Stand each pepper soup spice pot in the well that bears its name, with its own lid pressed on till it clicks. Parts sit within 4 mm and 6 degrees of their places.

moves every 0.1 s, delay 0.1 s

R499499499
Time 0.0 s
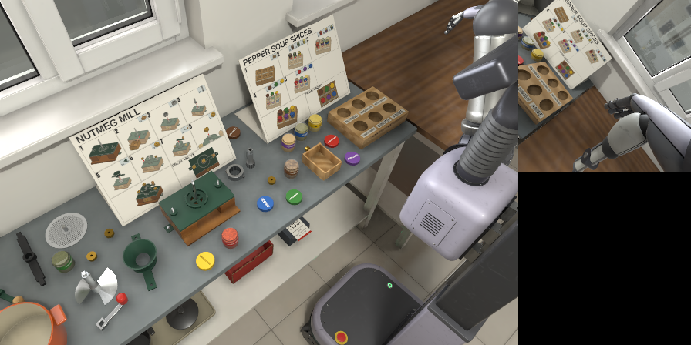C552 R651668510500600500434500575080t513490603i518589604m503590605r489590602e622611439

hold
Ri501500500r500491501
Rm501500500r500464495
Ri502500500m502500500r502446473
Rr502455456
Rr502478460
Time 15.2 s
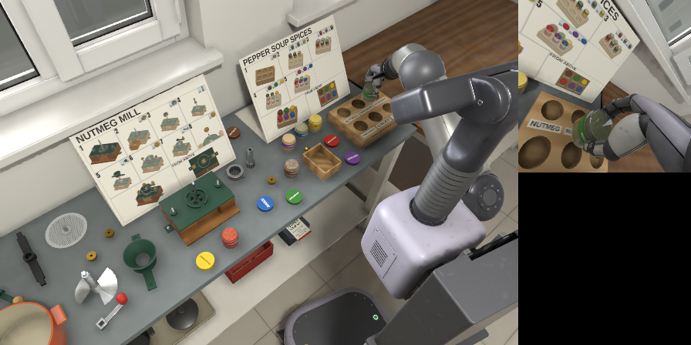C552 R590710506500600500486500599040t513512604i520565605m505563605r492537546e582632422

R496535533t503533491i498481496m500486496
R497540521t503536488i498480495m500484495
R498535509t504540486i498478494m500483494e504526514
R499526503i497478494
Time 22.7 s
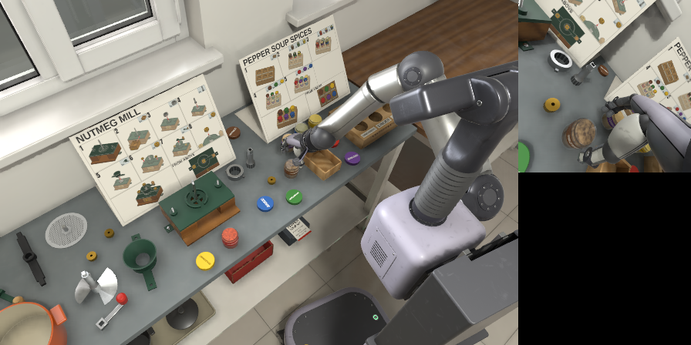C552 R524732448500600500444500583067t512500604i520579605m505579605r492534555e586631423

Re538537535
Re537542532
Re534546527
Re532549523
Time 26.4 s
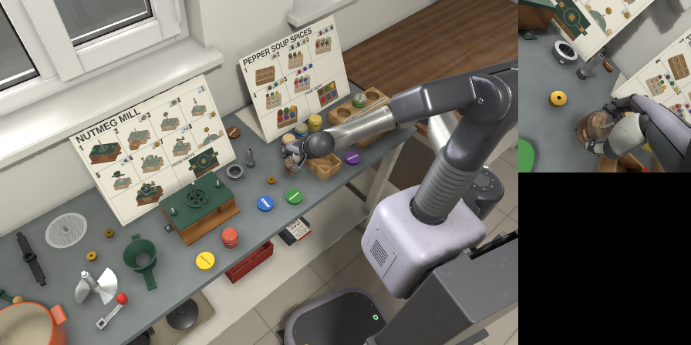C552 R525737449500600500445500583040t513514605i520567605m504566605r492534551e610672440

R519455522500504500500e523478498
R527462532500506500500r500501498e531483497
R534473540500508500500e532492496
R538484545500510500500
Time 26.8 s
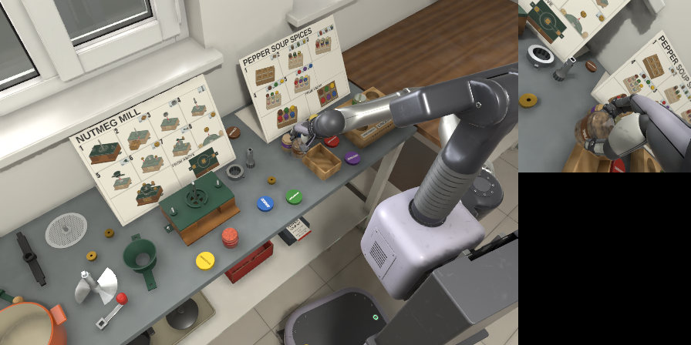C552 R533723458499600500450500587040t513514605i520567605m504566605r492535549e620665440

R540494547500511499500t503537486r500501499
R541498548500511499500
R541499549500511499500
R541499548501512500500e521504494
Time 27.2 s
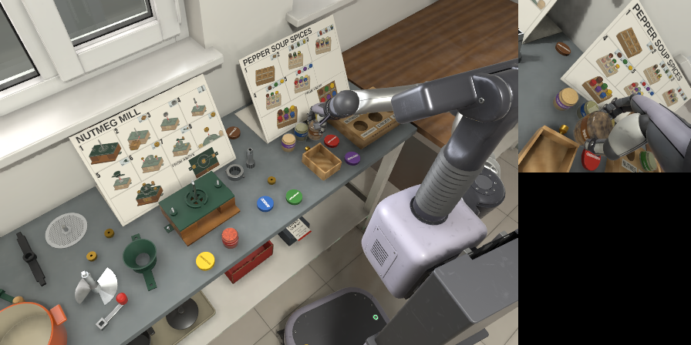C552 R547722475500600500462501592040t513514605i520567605m504566605r492536548e630665437

R541500548501512500500
R540500548500512500500
R540501548500511500500
R538503546500510500500m501480494r500501499
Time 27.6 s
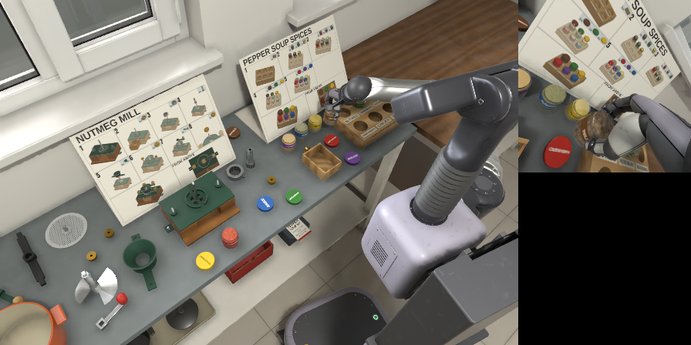C552 R562722492500600499475501597040t513514605i520567605m504566605r492536548e635666436

R536507542501509500500
R529510533501507500500
R520512523
R511511512501502499500
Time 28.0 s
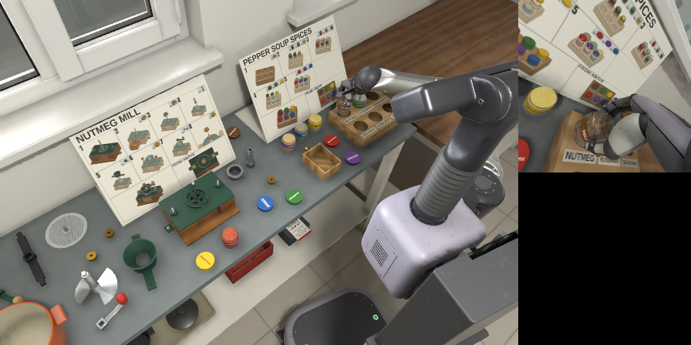C552 R573726505500600500484500599040t512514605i521567605m505566605r492537547e635667436

Rt503536487i497479495
hold
hold
hold
hold
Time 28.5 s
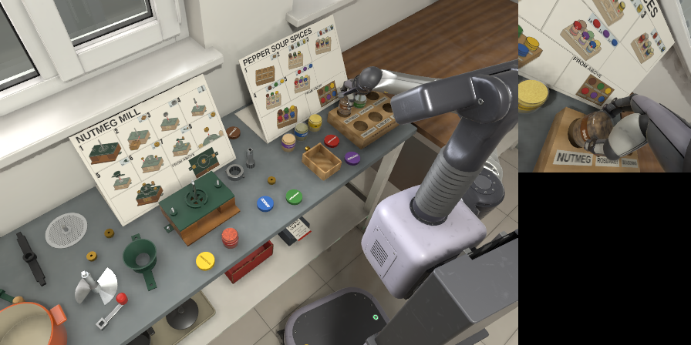C552 R574728507500600500485500599040t512514605i520567605m505566605r492537547e635668436

hold
R498498499
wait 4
R500501499
R500503498
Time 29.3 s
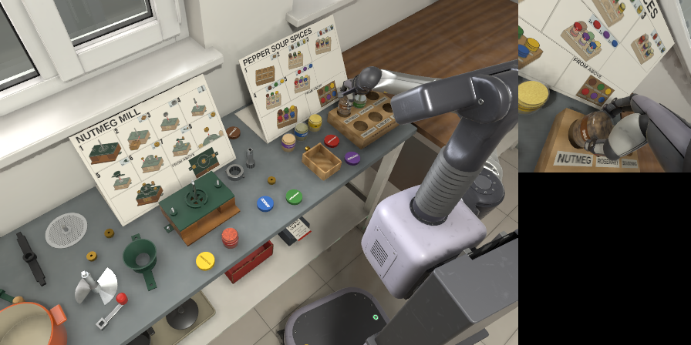C552 R574727507500600500485500599040t512514605i520567605m505566605r492537547e635668436

R500505498e501506500
R500505499
R500506499
R500506499
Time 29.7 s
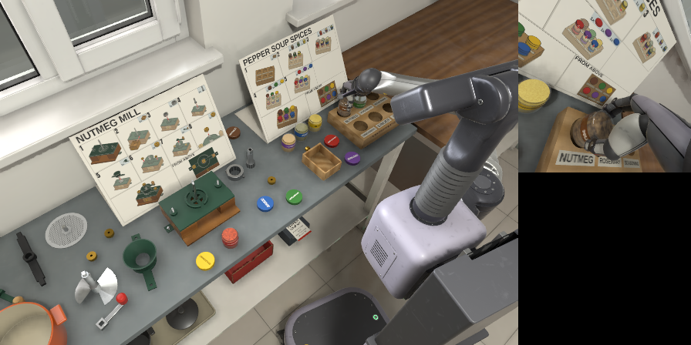C552 R574729506500600500485500599040t512514605i520567605m505566605r492537547e635670436

R499506499
R500505499
R500506499t504537487
R500506499
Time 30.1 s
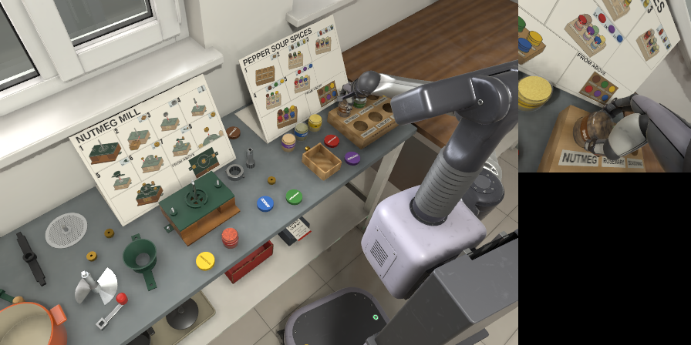C552 R574732506500600500485500599040t512514605i520567605m505566605r492537547e635670436

R500506499
R499505499
R499505499
R499505499
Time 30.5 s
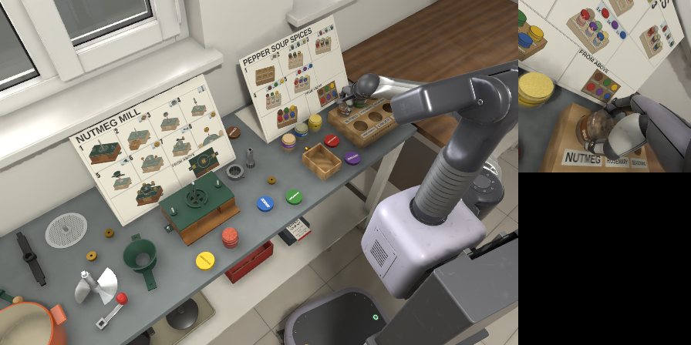C552 R574734506500600500485500599040t513514605i520567605m505566605r492537547e634671436

hold
R500501499
hold
hold
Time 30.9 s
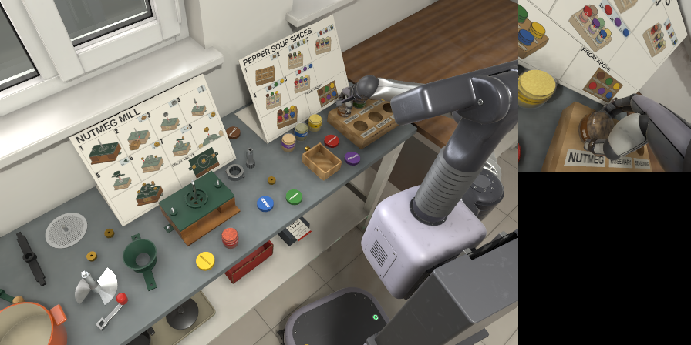C552 R574736506500600500485500599040t513514605i520567605m505566605r492537547e634672436

hold
hold
R500500499
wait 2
Rt502520496i499489499m500490498
R500499499t499500500i500499500m500499500
R500498499t500498500i500501500m500501500
R499497499t500498500i500503500m500503500
R498492498t500498500i500504500m500504500
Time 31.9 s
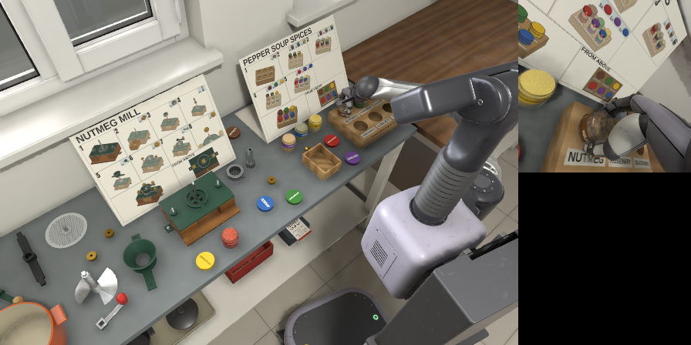C552 R574735506500600500485500599045t513510605i520568605m505568606r492537547e634672436

R494487497500501500500t500491499i500508500m500508500r500499502
R484483495t500487499i500513500m500513500r500499504
R472483492500503500500t500490500i500509500m500508500r500499504
R459486489500504500500t500495500i500503499r500499505
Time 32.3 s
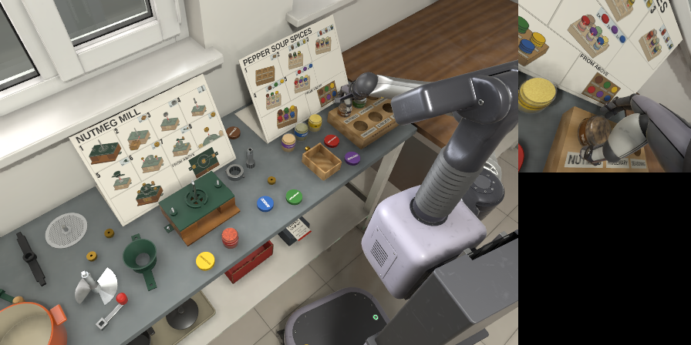C552 R570731505500600500486500599067t513500604i520580606m505579606r492536550e632670437

R452491487500505500500r500499504
R451498487500505500500t500501500r500499504e464502507
R456503488500504500500
R468508490500503500500
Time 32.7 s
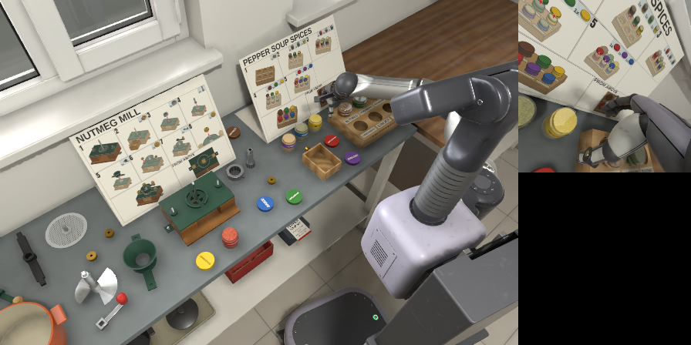C552 R554730501500600500492500600067t513499604i520579605m505579606r492534555e620669440

R479509493
R490507496
hold
hold
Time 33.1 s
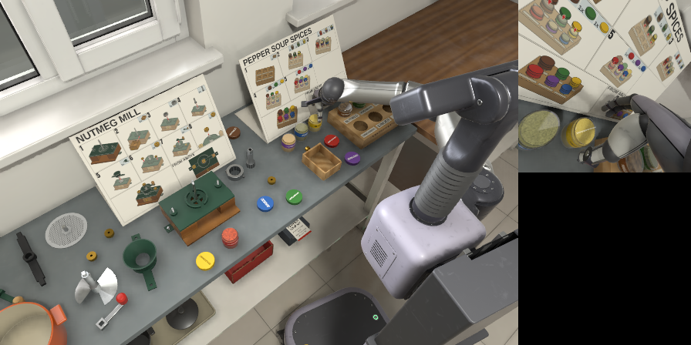C552 R548732500500600500493500600067t513499604i520579605m505579606r492534555e615671440

hold
R499506499
R499514499
R499521499
R499523499
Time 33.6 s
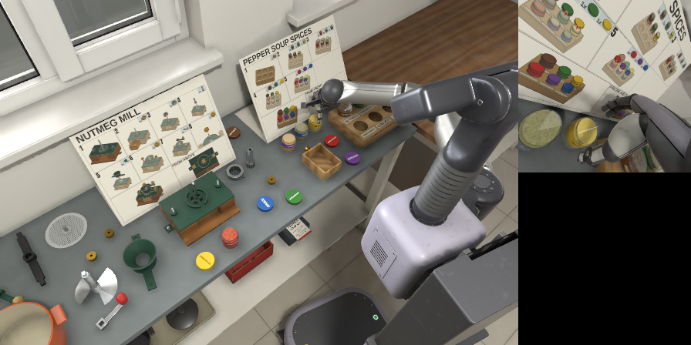C552 R548735500500600500493500600067t513499604i520579605m505579606r492534555e614672440

R500521499
R499516499
R500509499
hold
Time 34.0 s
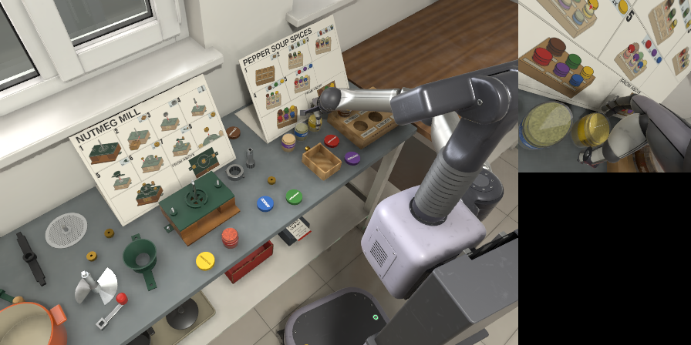C552 R548742500500600500493500600067t513499604i520579605m505579606r492534555e613675440

R500500499
hold
hold
Rt500509500i500489500m500492499
Rt500513500i500486500m500488499
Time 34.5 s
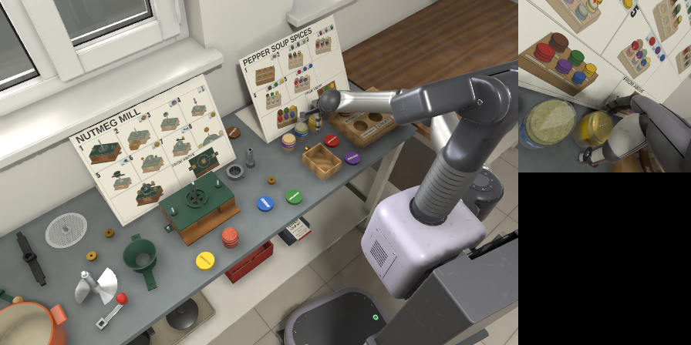C552 R548743500500600500493500600064t513501604i520577605m505578605r492534555e613675440

Rt500512500i500486501m500488500
Rt500511500i500488500m500488500
Rt500499500i499500500m500495500
Rt501514498i499494499m500496499r500500499
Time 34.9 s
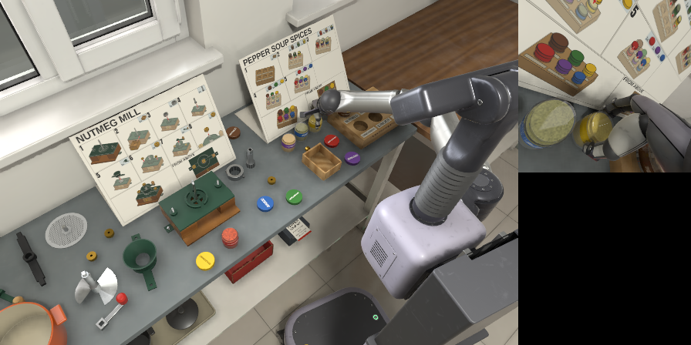C552 R548743500500600500493500600043t512509605i521565606m505565605r492534555e613675440

Rt503530493i498488498m499491497r500500497
Rt504541487i498482496m499485495
R499494499t503538488i498481496
R500487499t503539486i498477494m500481493r500500498
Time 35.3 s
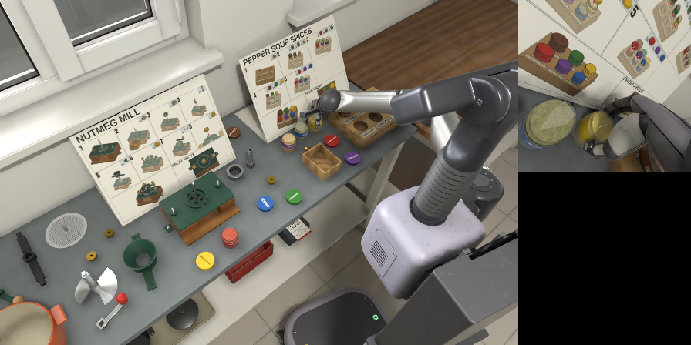C552 R548743500500600500493500600040t513513604i520566605m504566605r492534552e613675440

R502474500t503536488i498478495m500482494r500500498
R506460502500501500500t503528492i498482496m500486496r500500498e511485500
R513450506r500500498
R523446512500501500500r500500498
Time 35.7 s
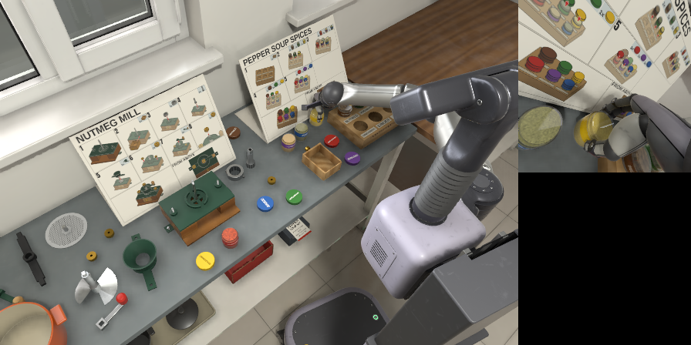C552 R550731501500600500494500600040t512512604i520566605m504565605r492534550e616670440

R535450517500501500500r500501498
R545458523500502500500
R552470526500503500500
R557481529500503500500r500501499
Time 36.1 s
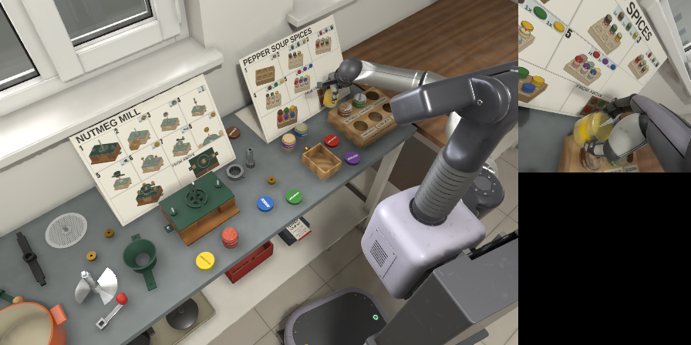C552 R564717508500600500496500600040t512512604i520566605m504565605r492535548e625664439

R559489530500503500500
R560495531500503500500e520506495
R560499531500503500500
R560504530500503500500t503533490i498481496m501485496
